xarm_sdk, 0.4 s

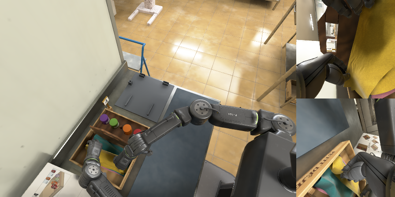R 594 199 63, 46 -13 -88, -3 99 -16, 0, tips 12 35 105, 16 45 106, 4 44 108, -11 38 103, -23 40 92. L 759 223 65, 67 1 -75, -15 98 -11, 0, tips 14 -37 102, 17 -48 105, 4 -48 104, -10 -43 102, -24 -45 92. Base. Camera 391 239 857, 29 -44 -85, -86 -51 -3
right.set_servo_cartesian([594.2, 198.5, 62.6, -169.5, 27.0, -173.2])
right.set_gripper_position(0)
right.move_thumb(11.9, 35.1, 105.5)
right.move_index(16.4, 44.9, 106.2)
right.move_middle(3.7, 44.2, 107.8)
right.move_ring(-10.8, 38.3, 102.5)
right.move_little(-23.3, 40.1, 92.1)
left.set_servo_cartesian([758.7, 223.0, 64.6, -171.3, 41.0, -165.8])
left.set_gripper_position(0)
left.move_thumb(13.7, -37.2, 102.1)
left.move_index(17.2, -48.1, 105.2)
left.move_middle(3.9, -48.0, 104.4)
left.move_ring(-10.4, -43.2, 102.4)
left.move_little(-23.7, -45.4, 92.0)
base.move(0.0, 0.0, 0.0)

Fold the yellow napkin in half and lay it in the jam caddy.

right.set_servo_cartesian([593.1, 202.2, 96.2, -176.1, 25.6, -176.5])
right.move_thumb(14.8, 57.3, 96.3)
right.move_index(16.4, 29.5, 100.5)
right.move_middle(4.2, 34.4, 102.8)
left.set_servo_cartesian([758.5, 224.9, 96.0, -172.5, 41.2, -166.7])
left.move_thumb(14.7, -48.0, 97.3)
left.move_index(16.7, -38.1, 101.3)
left.move_middle(3.3, -45.9, 103.1)
left.move_ring(-10.4, -44.1, 102.4)
left.move_little(-23.6, -45.4, 92.1)
base.move(0.1, -0.1, 0.0)
